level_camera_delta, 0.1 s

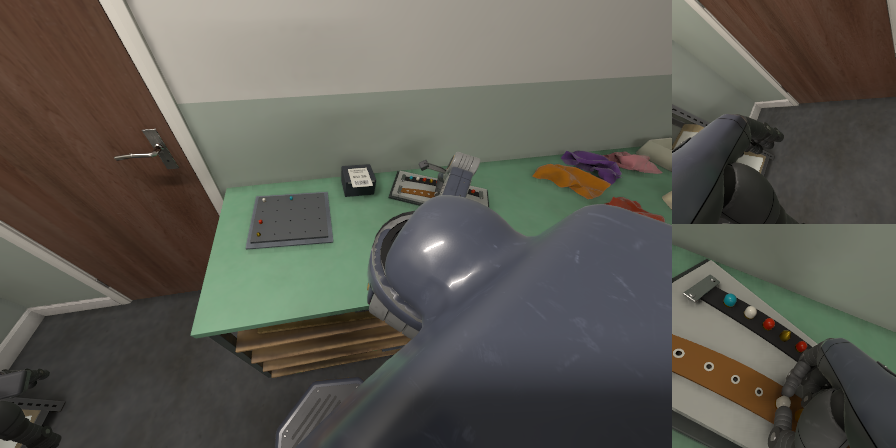R 389 574 659, 0 100 0, 37 0 93, 4, tips 16 33 105, 19 58 106, 6 45 63, -10 43 56, -22 42 51. L -455 448 19, 0 100 0, 76 0 -65, 96, tips 15 12 123, 21 -106 124, 4 -106 125, -13 -107 122, -28 -104 102. Base. Head -50 48. Camera 598, 0 75 67, 100 0 0

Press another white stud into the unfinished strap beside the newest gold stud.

R500484500500500500503t500498500i500501500m500500500r500500500l500500500 L500500500500500500500 B500500500 E501500
